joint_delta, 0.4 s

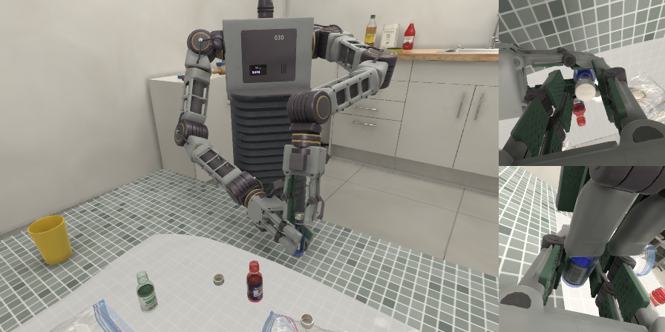R joints 25 13 -35 72 -133 4 -41, 773 -37 76, 87 48 -12, 49 -81 31, 30. L joints 78 11 -88 61 -112 65 17, 746 -29 129, 35 -14 -93, 57 81 9, 36. Torso joints 138. Camera 1274 -177 488, -91 7 -41, 9 100 -3

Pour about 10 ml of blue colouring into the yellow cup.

R500500500501500500500490 L500500500501498501503476
